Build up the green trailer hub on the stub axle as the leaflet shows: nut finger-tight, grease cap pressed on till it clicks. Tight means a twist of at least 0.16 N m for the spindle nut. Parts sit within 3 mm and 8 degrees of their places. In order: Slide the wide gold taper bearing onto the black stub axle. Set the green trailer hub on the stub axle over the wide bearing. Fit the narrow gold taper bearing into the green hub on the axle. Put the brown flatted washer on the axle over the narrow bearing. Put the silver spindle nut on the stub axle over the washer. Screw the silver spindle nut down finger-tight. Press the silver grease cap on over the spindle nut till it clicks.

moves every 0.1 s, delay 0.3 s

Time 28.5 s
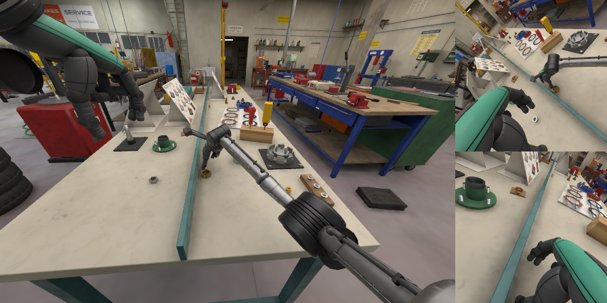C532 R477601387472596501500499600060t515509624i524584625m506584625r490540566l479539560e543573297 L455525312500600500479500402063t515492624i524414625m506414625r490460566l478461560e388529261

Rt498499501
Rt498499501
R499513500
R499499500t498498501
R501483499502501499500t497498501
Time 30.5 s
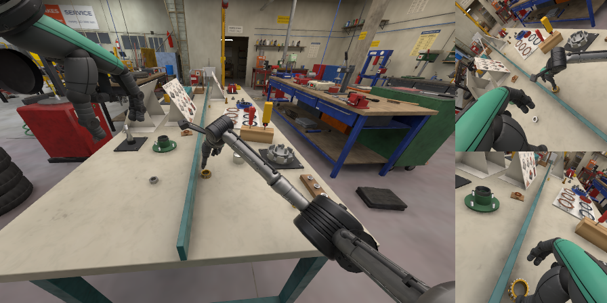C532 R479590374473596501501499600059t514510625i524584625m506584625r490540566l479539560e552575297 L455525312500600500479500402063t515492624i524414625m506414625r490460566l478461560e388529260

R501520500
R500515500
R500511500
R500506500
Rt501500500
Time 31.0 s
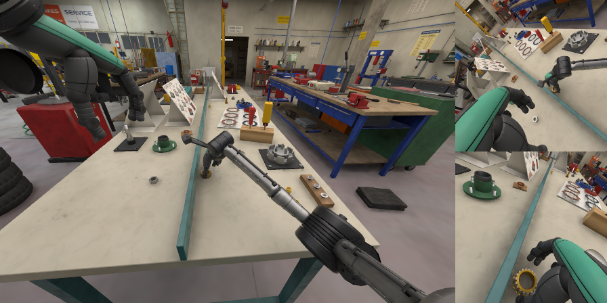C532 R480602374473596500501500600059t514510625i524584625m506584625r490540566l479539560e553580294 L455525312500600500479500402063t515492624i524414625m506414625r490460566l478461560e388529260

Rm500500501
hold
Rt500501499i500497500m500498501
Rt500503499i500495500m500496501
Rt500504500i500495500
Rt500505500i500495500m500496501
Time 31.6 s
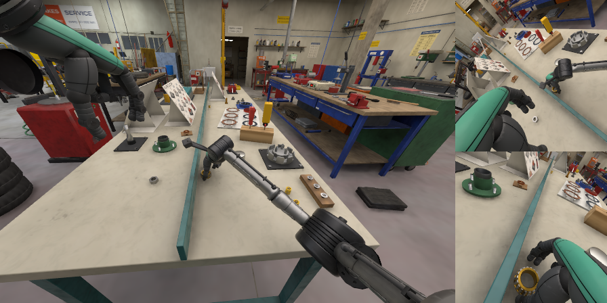C532 R480605374473596501501499600059t515510625i524584625m506584624r490540566l479539560e553581293 L455525312500600500479500402063t515492624i524414625m506414625r490460566l478461560e388529261

Rt500505500i500495500m500495500
Rt500499500i500495500
Ri500495500
Ri500495500m499496501
Ri500496500
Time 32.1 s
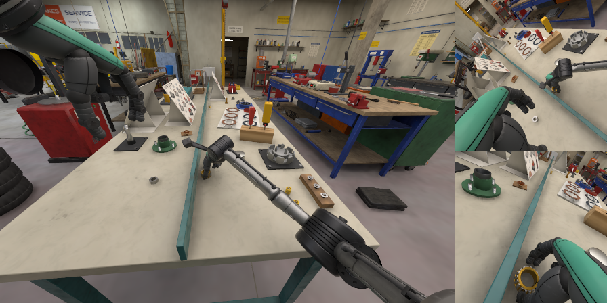C532 R480605375473596501501499600048t515516624i524575625m507581624r490540566l479539560e553581293 L455525312500600500479500402063t515492624i524414625m506414625r490460566l478461560e388529261

Ri500495500
Ri500495500m500495500
Ri500495500
Ri501500500
Ri500501500m499496501
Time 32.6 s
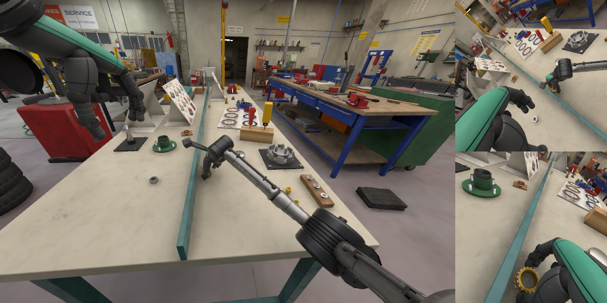C532 R480605375473596501501499600047t515513624i524569625m507580625r490540566l479539560e553581293 L455525312500600500479500402063t515492624i524414625m506414625r490460566l478461560e388529261

Rm499496501
hold
Rm500495500
Rm500495500
Rm500495500
Rm499495500
Rm499495500
hold
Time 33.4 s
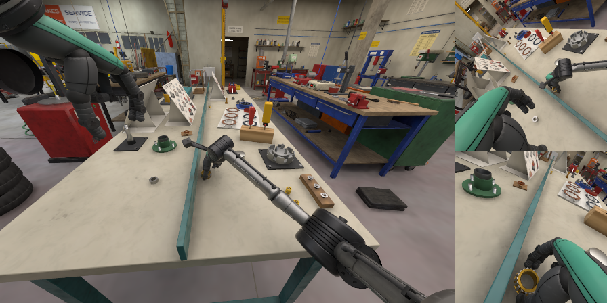C532 R480605375473596501501499600045t515512624i524569626m507575625r490540566l479539560e553581293 L455525312500600500479500402063t515492624i524414625m506414625r490460566l478461560e388529261

Rm500496500
Rm500496500
hold
Rt500506500i500497500m499499500
Rt501513499i499494499m499496499r500500497l500500498
Rt501519497i499491498m499493498l501500497
R500502499t501519497m500492498r500500497
R500491499t501519497i499490497m500490498r500500497l501501497
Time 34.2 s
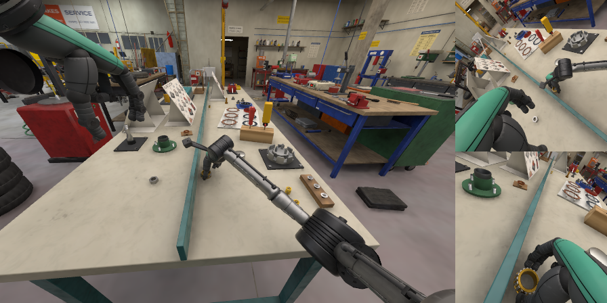C532 R480605375472596501501499600042t515513624i524568626m507571625r490540566l479539560e553581293 L455525312500600500479500402063t515492624i524414625m506414625r490460566l478461560e388529261

R502478499499499500500i499489497r500500497
R511465496499496500500t501515498i499491498m499492498r500500497l500500498
R523461491499491500500t501514498i499493498r500500497l500500498
R534460486499487500500t501516498i498492498l500500498e533493503
R539460482499484500500t501518497i498491498m500491497r500501497l500501498
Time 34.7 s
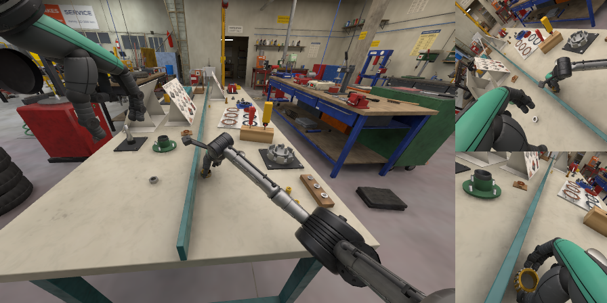C532 R480601374473596500501500600038t515516624i524567625m507570625r490540562l479540556e553580294 L455525311500600500479500402063t515492624i524414625m506414625r490460566l478461560e388529260

R540460479500482500500t501519497l500501498
R537459477500480500500
R530457473499481500500r500501499l500501499
R523453471499483500500
R516450470499488500500
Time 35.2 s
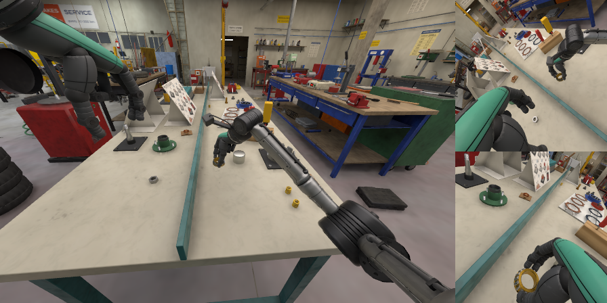C532 R495581366473596494479501598038t515515624i524566626m506570625r490541558l478541552e568576295 L455525311500600500479500402063t515492624i524414625m506414625r490460566l478461560e388529260

R511449471500493500500i499491497r499501499l500500499
R510454474
R511461479499498500500e510478506
R511471485499498500500e515478503
R510481490499497500500e512484501
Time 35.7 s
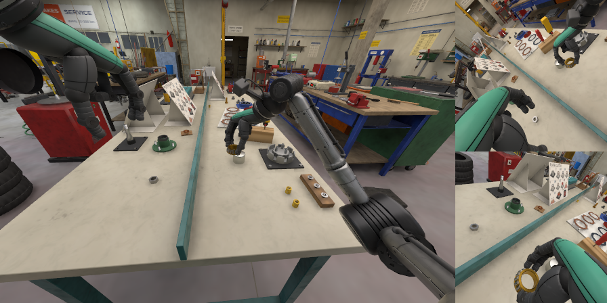C532 R506558352476596487456501590038t515516624i524566626m506570625r490542557l478542551e576570296 L455525311500600500479500402063t515492624i524414625m506414625r490460566l478461560e388529260

R506491495
R502496498
hold
hold
hold
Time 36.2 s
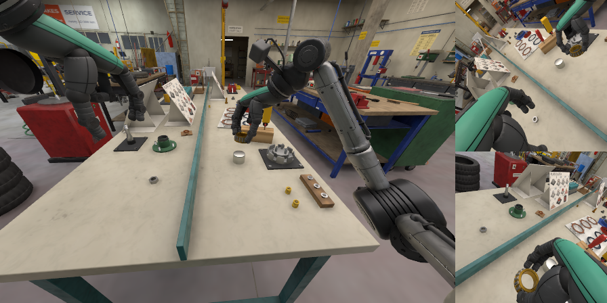C532 R511546345476596486453501588038t515516624i524566625m506570625r489542556l478541551e580562298 L455525312500600500479500402063t515492624i524414625m506414625r490460566l478461560e388529261

B500502499
B500506498
B500510497
B501515496
B501519495
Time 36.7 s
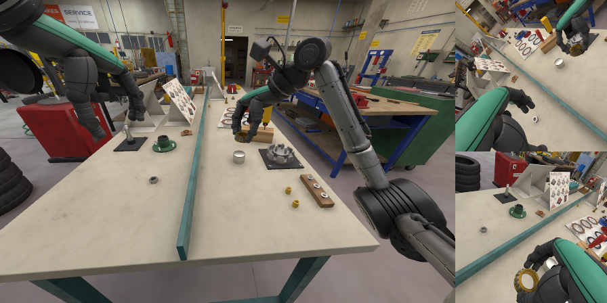C532 R511546345476596486453501588038t515516624i524566625m506570625r489542556l478541551e580562298 L455525311500600500479500402063t515492624i524414625m506414625r490460566l478461560e388529260

B501524493
B501528492
B501532490
B501536489
B502539488
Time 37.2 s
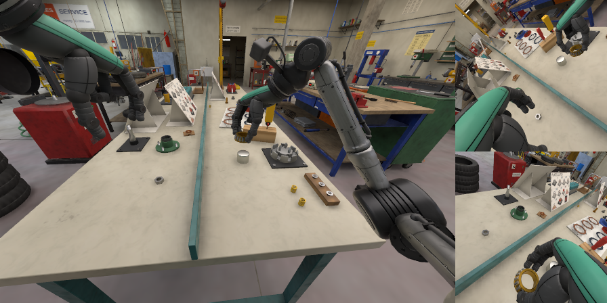C532 R511546345476596486453502588038t515516624i524566625m506570625r489542556l478541551e580562298 L455525311500600500479500402063t515492624i524414625m506414625r490460566l478461560e387529260

B502543487
B502547486
B502550485
B503553484
B503556483
